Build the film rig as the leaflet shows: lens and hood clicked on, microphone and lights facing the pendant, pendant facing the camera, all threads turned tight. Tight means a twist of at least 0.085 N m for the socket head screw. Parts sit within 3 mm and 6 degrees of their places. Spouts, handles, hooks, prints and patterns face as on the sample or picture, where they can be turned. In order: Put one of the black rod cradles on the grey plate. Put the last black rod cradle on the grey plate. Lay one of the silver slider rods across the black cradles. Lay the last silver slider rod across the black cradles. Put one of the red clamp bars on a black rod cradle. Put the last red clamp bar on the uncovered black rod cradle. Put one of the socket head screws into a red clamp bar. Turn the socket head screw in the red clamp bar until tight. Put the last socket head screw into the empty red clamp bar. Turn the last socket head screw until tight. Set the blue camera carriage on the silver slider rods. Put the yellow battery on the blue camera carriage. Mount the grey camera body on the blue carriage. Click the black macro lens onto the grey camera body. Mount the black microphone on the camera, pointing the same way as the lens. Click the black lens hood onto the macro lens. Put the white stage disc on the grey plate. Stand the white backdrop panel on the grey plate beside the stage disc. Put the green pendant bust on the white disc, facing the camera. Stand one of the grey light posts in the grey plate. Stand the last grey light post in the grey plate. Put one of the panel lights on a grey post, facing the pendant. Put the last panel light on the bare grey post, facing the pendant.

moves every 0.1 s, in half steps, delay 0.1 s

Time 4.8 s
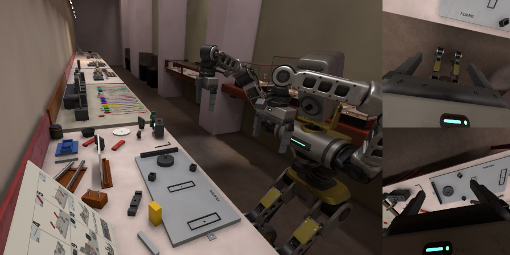C522 R519562464500600500540500408110e569532510 L568571400500600500460500592110e633530371

hold
R500496500 L500496500
R500486500e500486500 L500484500e500484500
R500470500e500468502 L500470500e500468500
R500456500e500458500 L500458500e500458500
R500448500e500458494 L500450500e500458502
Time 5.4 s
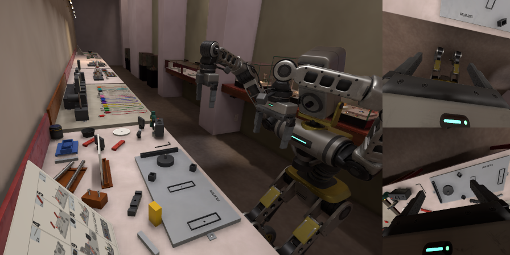C522 R519556464500600500540500408110e569527509 L568565400500600500460500592110e633524371

R500450500e500460494 L500450500e498458502
R500458500e500460498 L500456500e500460500
R500462500e500460500 L500460500e500460500
R500462500e500460500 L500462500e500460500
R500462500e500460502 L500462500e500460500
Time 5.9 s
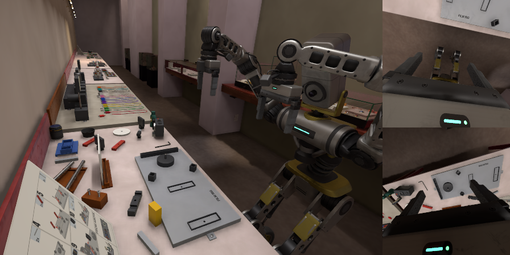C522 R519544464500600500540500408110e569516509 L568553400500600500460500592110e632513372

R500460500e500460500 L500460500e500460500
R500462500e500460500 L500462500e500460500
R500462500e500460500 L500462500e500460500
R500464500e500460502 L500464500e500460498
R500472500e500460508 L500474500e500462496
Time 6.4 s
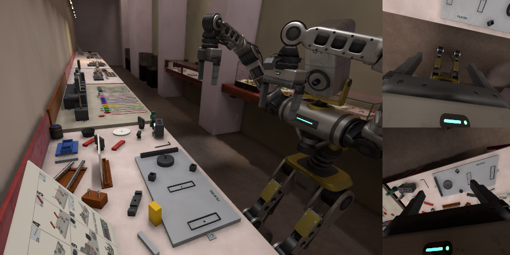C522 R519534464500600500540500408110e569505509 L568542400500600500460500592110e632502372

L500488500
hold
hold
hold
hold
L500502500
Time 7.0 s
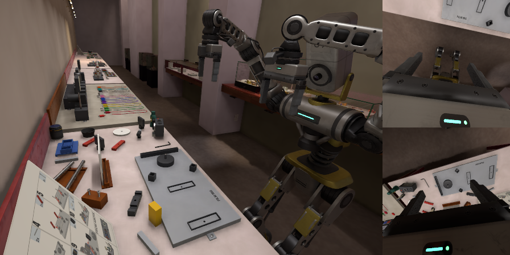C522 R519532464500600500540500408110e569502510 L568541400500600500460500592110e632500371

L502512492500496498500
L507532478500490496500e495520468
L511556464500484494500e492540442
L515578452500478492500e494556426
L521592449500472494500e500570418
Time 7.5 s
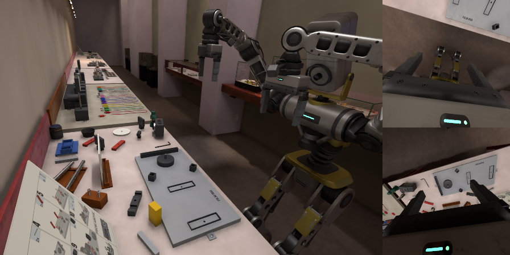C522 R519532464500600500540500408110e569502510 L570553393504600500450502587110e631507360

L528596447500470496500e508584414
L532596447500468500500e518590418
L533590453498466504500e528588429
L533578461498468506500e534578443
L529562469498472506500e531564459
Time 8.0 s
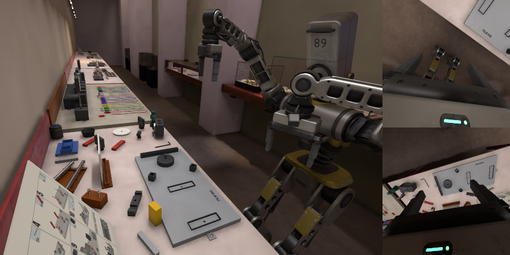C522 R519532464500600500540500408110e569502510 L578577380503600501427501568110e637530340

L521542477498478506500e525546473
L512524486498488504500e514526486
L504508496500496500500
L500500500
hold
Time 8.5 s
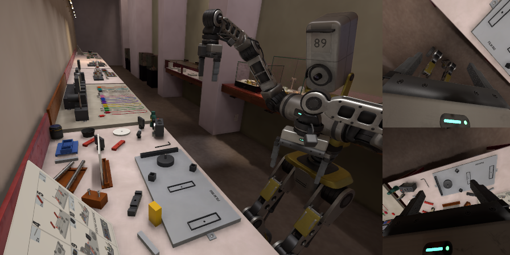C522 R519532464500600500540500408110e569502510 L581583377500600500420500560110e641536336

L500500500500500500500
hold
R500506500
R500520500502504496500
R504540502504508492500e482516511
R506560502506512490500e473524521 L500500500
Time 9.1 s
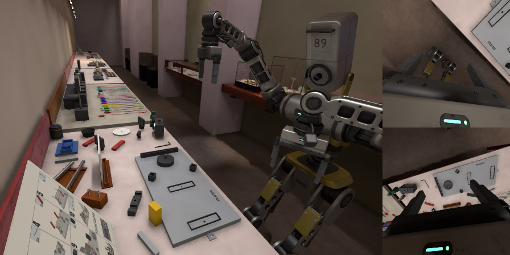C522 R519537464503600501537500407110e567504511 L581583377500600500420500560110e641537336

R512574502508516490500e467532527
R518584503510518490500e465538533
R526592503510518492500e463544537
R532592505508520496500e465550543
R538588505506522498500e467556545
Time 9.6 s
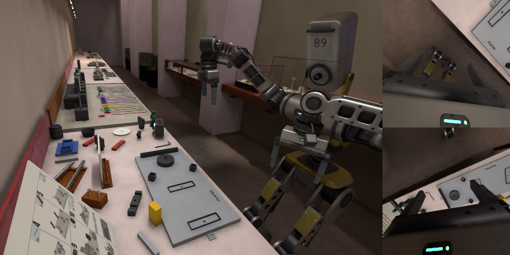C522 R525559465511599509522506403110e558514520 L581583377500600500420500560110e641536336

R542580507502522502500e471558547
R542570507500522506500e477558549
R542560507498522508500e483556546
R540550507494522510500e489552544
R534540507492520510500e495546540
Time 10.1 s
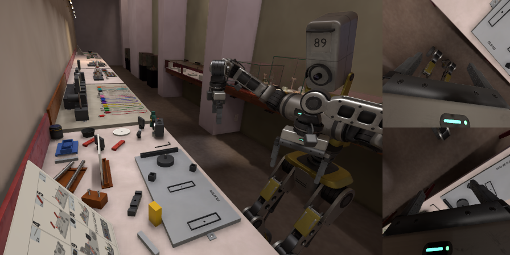C522 R536578467506600506501506400110e552529533 L581583377500600500420500560110e641536336

R530530507492518510500e499538536
R524522507494514508500e499530526
R516514504496510506500e499522518
R508508502498506502500
R504504500498502500500
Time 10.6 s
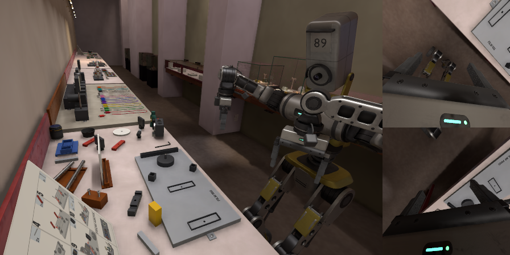C522 R541583468500600500489500401110e552536539 L581583377500600500420500560110e641536336

hold
R500500500500500500500
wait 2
B501500495
B502500485
B504500474
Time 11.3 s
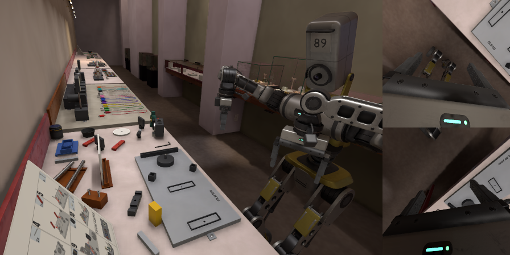C522 R541583469500600500488500401110e553537541 L580583377500600500420500560110e638536336

R500500502 B506500463
R500500502 L498500502 B507500454
B508499445
R500500502 B509499438
R500500502 B511499432
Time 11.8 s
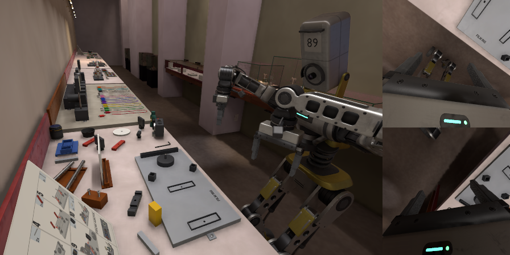C522 R541583486500600500472500404110e566537556 L564583389500600500431500573110e612536339

B511500427
B512500423
B512499421
B512499420
B512499421
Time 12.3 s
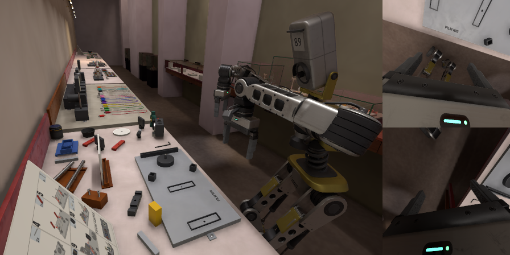C522 R546583513500600500446500416110e591537574 L541583414500600500455500589110e572536353

B512499424
L500500500 B511499428
B510499433
B509499440
B508500448
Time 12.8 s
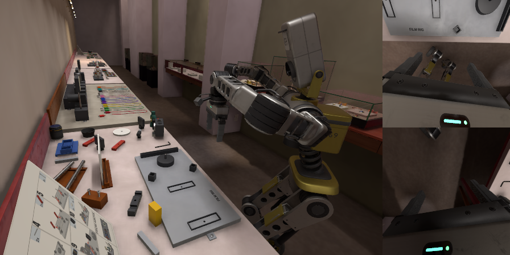C522 R557583536500600500427500432110e612537582 L527583440500600500478500598110e546536371

B506500457
L500500498 B505500467
B503500477
R498500498 L500500498 B502500488
B503500496
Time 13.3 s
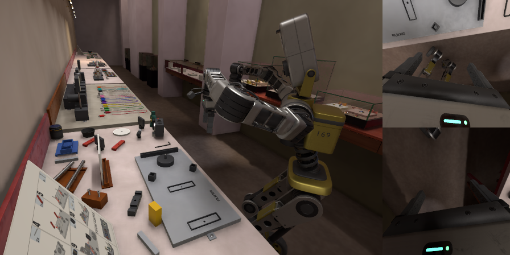C522 R567583548500600500417500444110e628537585 L523583458500600500493500600110e530536387

L500500498 B510500499
B521500498
B532500496
B542500494
B550500493
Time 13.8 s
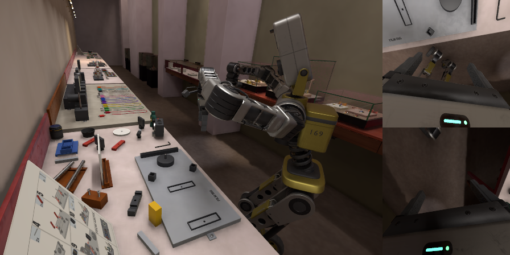C522 R559583553500600500416500445110e618537591 L514583463500600500494500600110e518536394

B557499492
B562499491
B566499491
B567500491
B567500491
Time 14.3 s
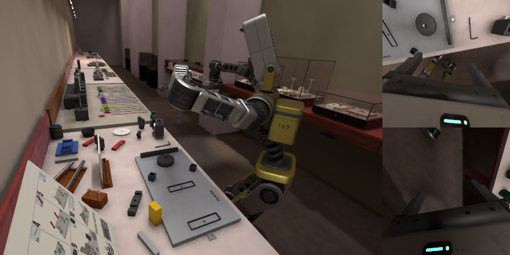C522 R532583570500600500415500448110e592537606 L485583482500600500498500600110e486536413

B565500491
B560499491
B554499492
B547499494
B538500495
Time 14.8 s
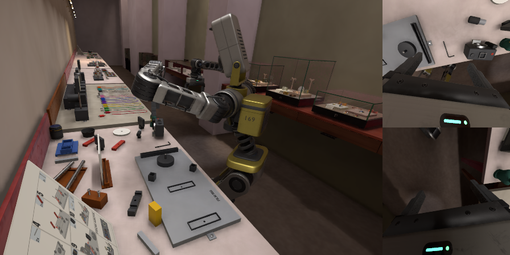C522 R507583588500600500413500451110e569537622 L456583502500600500501500600110e457536431

B528500496
B518500497
hold
B501500502
B499500507
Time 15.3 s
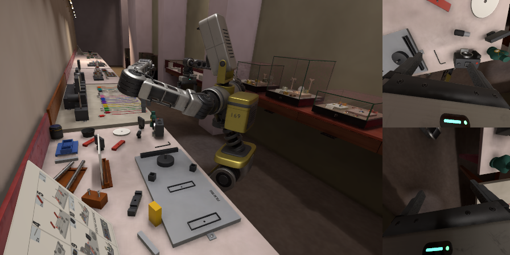C522 R498583594500600500413500451110e562537626 L447583508500600500502500600110e449536436

B500500512
B500500517
B501500522
L500500498 B501500526
R498500500 B500500531
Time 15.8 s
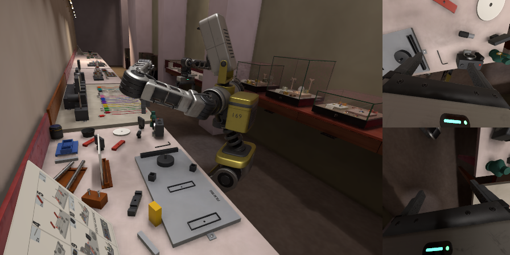C522 R493583590500600500416500446110e554537626 L447583502500600500496500600110e454537429

B500500535
B500500540
B500500544
B500500549
B500500553
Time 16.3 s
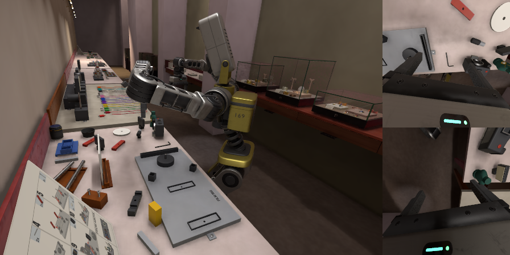C522 R481583580500600500424500434110e534537625 L448583486500600500481500598110e466537414

L500500498 B500500556
B500500560
R500500498 B500500563
B500500567
B500500570
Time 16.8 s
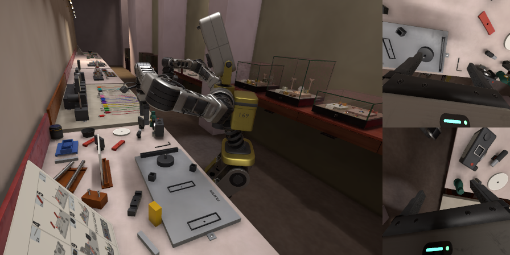C522 R465583562500600500441500419110e506536617 L454583462500600500460500592110e489537396

L500500500500498500500 B500500573
B500500575
B500500578
B500500580
B500500582
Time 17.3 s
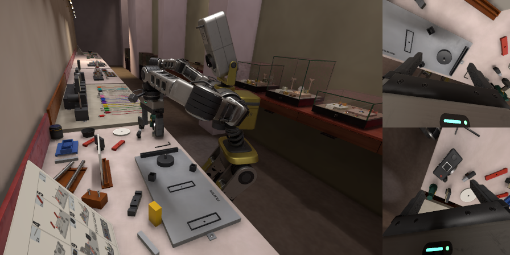C522 R452583534500600500466500406110e476536598 L469583436500600500435500576110e522537382

B500500583
B500500584
B500500585
B500500587
B500500587
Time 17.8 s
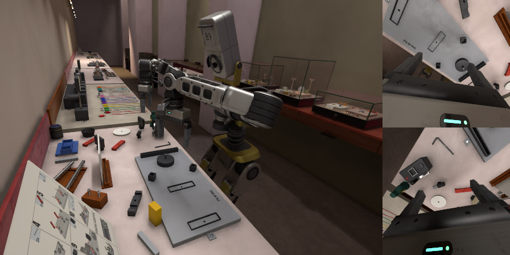C522 R447583501500600500497500400110e449536569 L494583413500600500415500552110e561537378

R500500498 B500500587
B500500587
R500500500 B500500587
B500500586
B500500586
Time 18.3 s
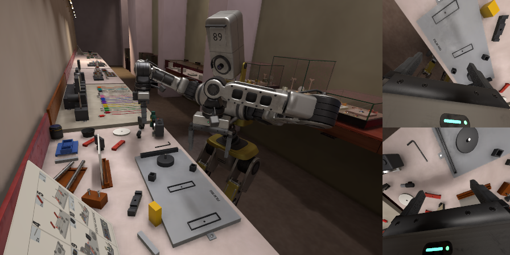C522 R452583469500600500526500404110e436536539 L523583399500600500403500525110e593537384

B500500585
B500500583
B500500581
B500500579
B500500577
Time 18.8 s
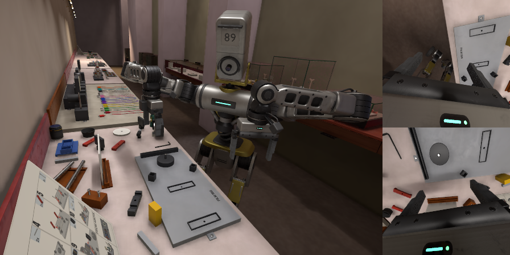C522 R469583436500600500558500418110e430536493 L560583395500600500400500490110e634537407

B500500574
B500500572
B500500569
B500500566
B500500562
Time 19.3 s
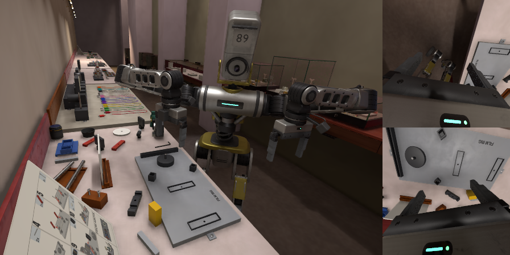C522 R490583416500600500578500437110e437536460 L589583400500600500407500464110e657537432

B500500559
R498500500 B500500555
B500500551
B500500547
B500500543
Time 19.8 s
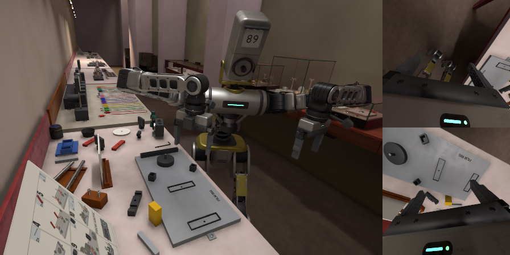C522 R508583405500600500588500453110e446537441 L608583409500600500416500446110e667537450

B500500539
B500500534
L498500500 B500500530
B500500525
R498500502 B500500520
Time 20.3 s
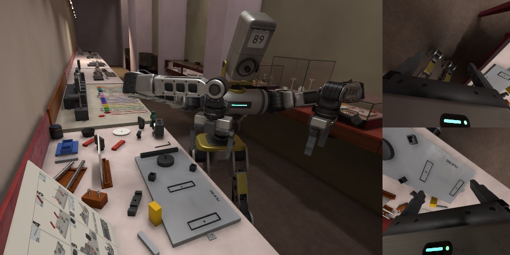C522 R523583399500600500594500467110e457537425 L621583418500600500425500434110e674537468

B500500515
L498500498500502500500 B500500510
B500500506
hold
hold
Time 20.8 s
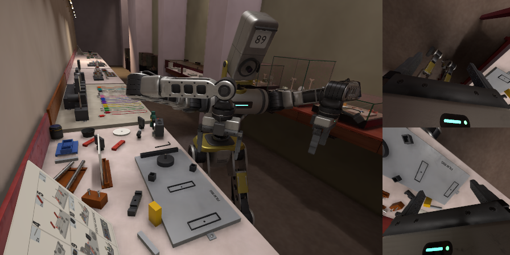C522 R527583398500600500596500471110e460537422 L625583421500600500427500432110e675537472

hold
R494490500500504500500
R484480498502508500500
R460476495504520498500
R432478492508534496500
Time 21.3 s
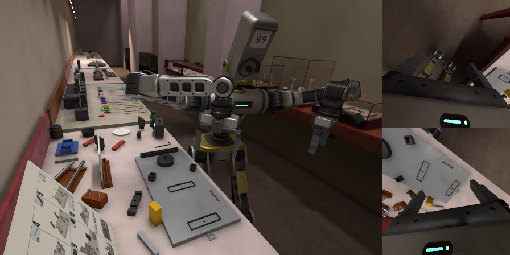C522 R523580398501600501593500464110e457537424 L625583421500600500427500432110e675537472

R406486487510548494500
R390492485512558492491
R382500483512562490500
R381506481510564490490
R381512481508564490500
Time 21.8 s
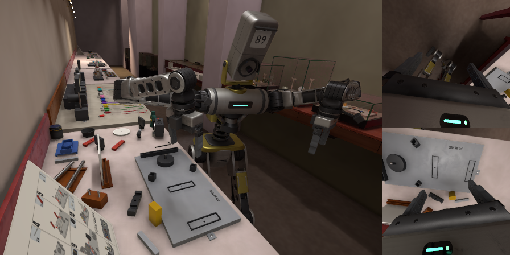C522 R494578394512599509562499422091e441547439 L624583421500600500427500432110e675537472

R383514481508562488491
R385518479506562488500
R385520477504564488490
R385524475502562486500
R385528473500562486491
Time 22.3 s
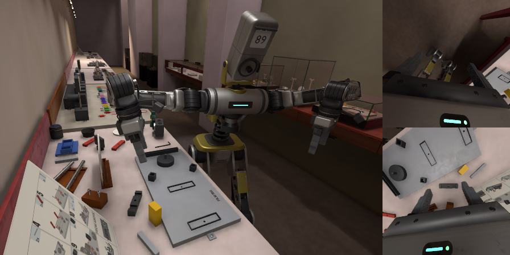C522 R463583388529596502508500400072e433557452 L624583421500600500427500432110e675537472

R385532471498562488500
R387534471496560488489
R387540469494560488500
R389546467494560488496
R393554467492558490500
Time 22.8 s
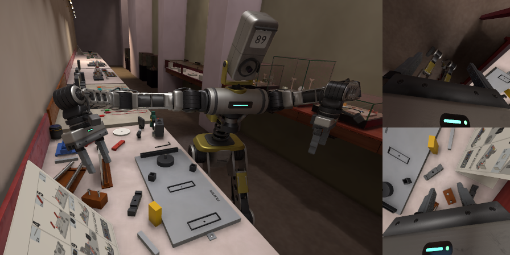C522 R432594380536591481452501412048e431560458 L624583421500600500427500432110e675537472

R399562465490556492500
R411572465490550492500
R429580466492542494500
R455576471494528498500
R481566477496514500500
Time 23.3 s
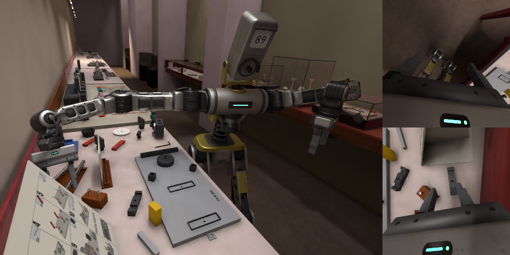C522 R410613373531587461421501439048e432561455 L624583421500600500427500432110e675537472

R499548482
R506530486
R506514492500500502500
hold
hold
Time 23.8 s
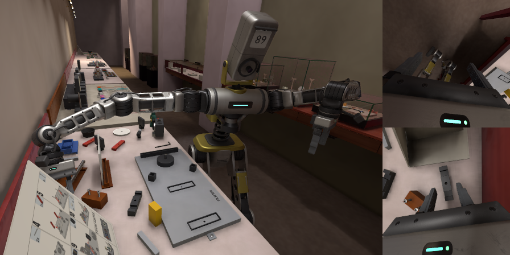C522 R410620370529587460419500441048e433561452 L624583421500600500427500432110e675537472

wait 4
R502500498
hold
hold
hold
R502506498
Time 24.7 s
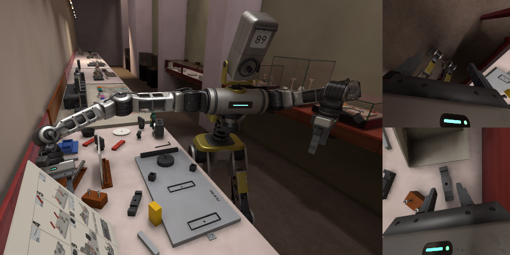C522 R411620370529587460419500441048e433561452 L624583421500600500427500432110e675537472

R504514496
R506524492500502500500
R510530488
R510532486
R508528486
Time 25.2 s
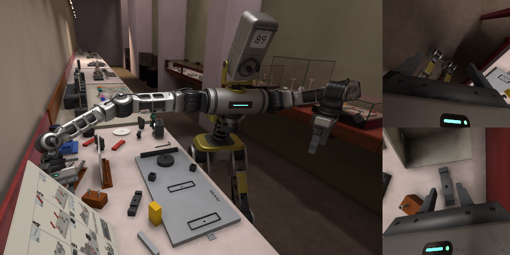C522 R413626367529587460419500441048e434562449 L624583421500600500427500432110e675537472

R508522488
R506518492
hold
hold
hold
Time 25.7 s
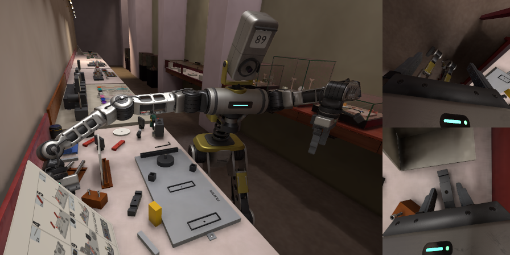C522 R414630365529587459419500441048e435563446 L624583421500600500427500432110e675537472

R500500500500500498466
hold
R500500500500500500500
hold
hold
hold
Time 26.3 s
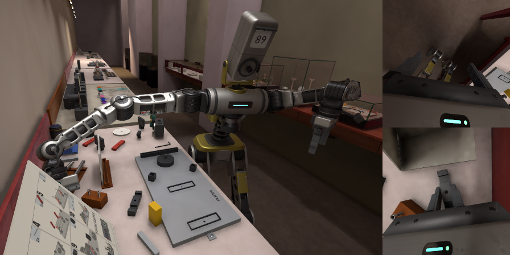C522 R414630365530587459419500441024e435563446 L624583421500600500427500432110e675537472

R500488500
R502474502
R508450506500498500500
R518430515500494500500
R539420533500484500500
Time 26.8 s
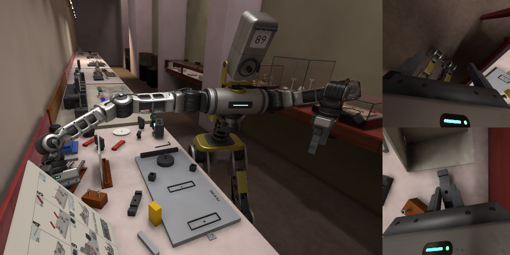C522 R416620367530587460420500440024e433561452 L624583421500600500427500432110e675537472

R563422552500476500500
R582434564500470498500
R594448571500464498500
R602462573500460498500e494520560
R608472571500458498500
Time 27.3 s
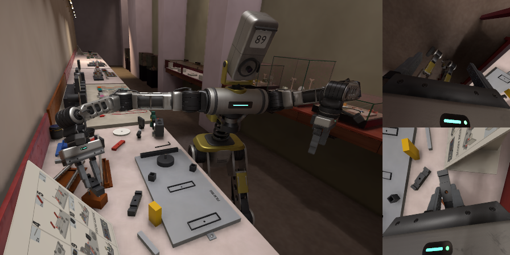C522 R437604384540587470440499420024e429564471 L624583421500600500427500432110e675536472

R616484561502456498500
R623492553502454500500
R627498536500452498500
R627504520502452498500
R628508500502452498500
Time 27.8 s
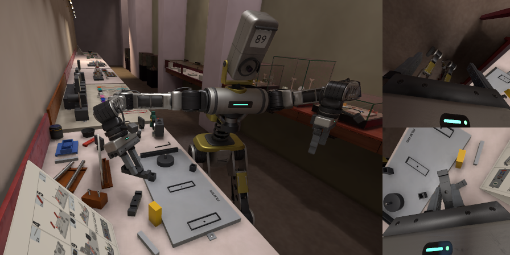C522 R469602395548587488478499403024e429564472 L624583421500600500427500432110e675536472

R627514484502452498500
R619518469500454498500
R611522455500458498500
R608526445500460498500
R602530439500462500500e567484380
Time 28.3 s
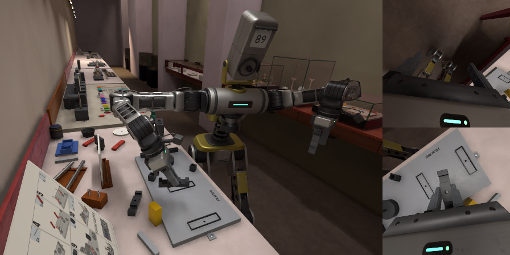C522 R501607386549586510519500402024e437558442 L624583421500600500427500432110e675536472

R594536439498464500500e577490388
R584538440498468500500e583496402
R561544454500478500500
R539546467498486500500
R518538485
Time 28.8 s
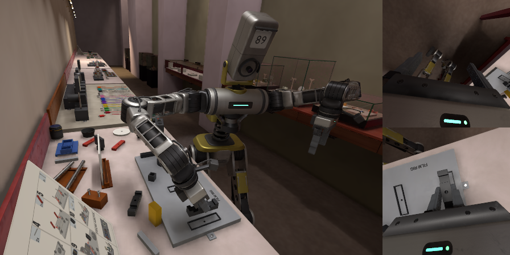C522 R519617373545587522543501410024e454558421 L625584421500600500427500432110e675537472

R504528496
R498514500500500500500
hold
hold
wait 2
R502504500
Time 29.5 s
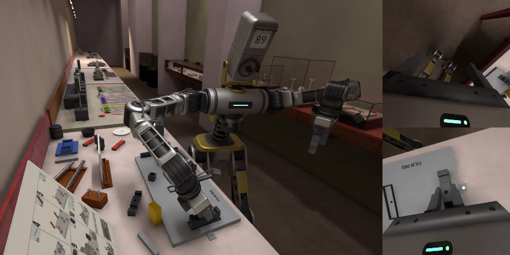C522 R521622372545587522544500410024e457560419 L624583421500600500427500432110e675537472

R502508502
R502512502
R500514502
R500512500
R500510500
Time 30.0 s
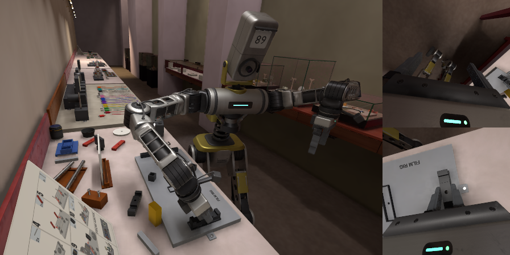C522 R521625372545587522544500410024e457561418 L624583421500600500427500432110e675537472

hold
hold
hold
R500502500500500500517
R500500500
R496492498
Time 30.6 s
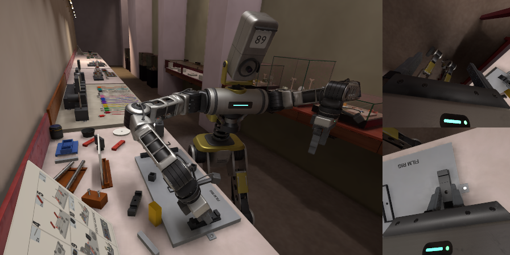C522 R521626372545587522544500410040e457562418 L624583421500600500427500432110e675537472

R490480494
R482466491
R480456491
R488446494
R496434498
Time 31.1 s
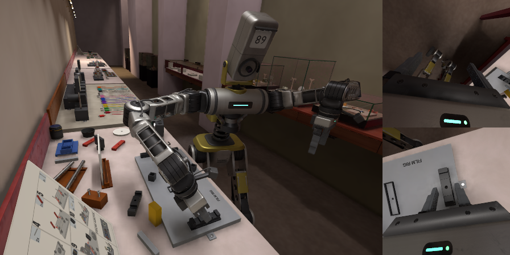C522 R517618371545587522544500410041e456559420 L624583421500600500427500432110e675537472

R500414500
R502400500e502460502
R500406500e504460502
R500420500
R500444500
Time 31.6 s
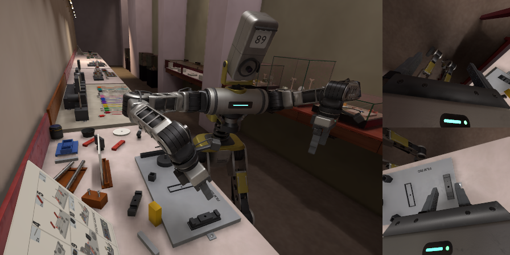C522 R517595371545587522544500410041e456550420 L625583421500600500427500432110e675537472

R502466500
R500484500
hold
hold
hold
